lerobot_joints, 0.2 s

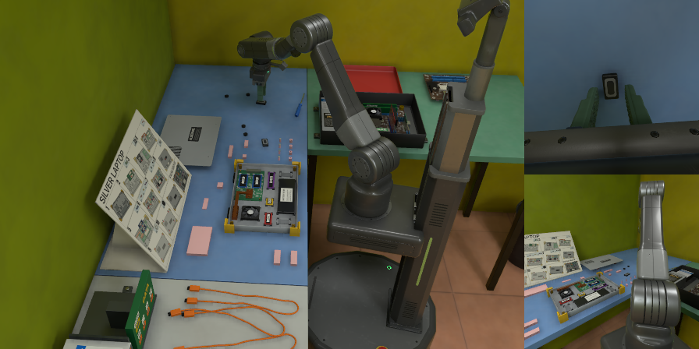R joints 37 52 59 0 69 -37, 521 -431 39, 0 0 -100, 1 100 0, 33. Torso joints 373. Base. Camera 95 1314 1151, 18 -74 -65, -97 -24 0
{"j1.pos": 37.2, "j2.pos": 51.9, "j3.pos": 58.8, "j4.pos": 0.2, "j5.pos": 69.4, "j6.pos": -36.8, "grip.pos": 30, "t1.pos": 373.4, "forward.pos": 0.0, "left.pos": 0.0, "turn_left.pos": 0.0}

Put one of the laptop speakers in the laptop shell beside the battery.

{"j1.pos": 37.1, "j2.pos": 53.1, "j3.pos": 59.0, "j4.pos": 0.2, "j5.pos": 68.0, "j6.pos": -36.7, "grip.pos": 30, "t1.pos": 373.4, "forward.pos": -0.2, "left.pos": 0.1, "turn_left.pos": 0.0}
